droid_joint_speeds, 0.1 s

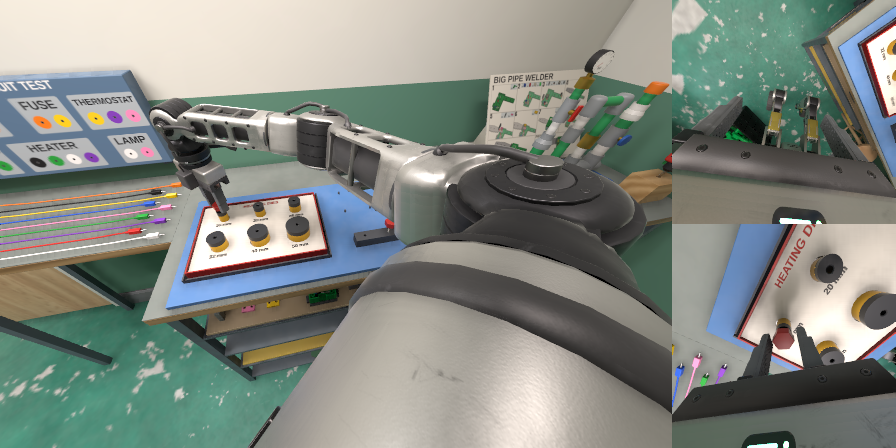R joints 78 27 -74 54 -104 92 -69, 587 -233 841, 0 0 -100, -100 -7 0, 35. L joints 116 40 -86 111 116 -102 74, 360 136 1057, 0 0 -100, 0 -100 0, 110. Torso joints 340. Base. Head -53 46. Camera 88 -65 1214, 42 -56 -72, -80 -60 0

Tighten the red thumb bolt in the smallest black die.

[0.04, 0.02, -0.11, -0.01, 0.10, -0.05, -2.05, 0.68, 0.00, -0.01, 0.00, 0.00, 0.00, 0.00, 0.00, 0.00, 0.000, 0.000, 0.000, 0.00, 0.00, 0.00]
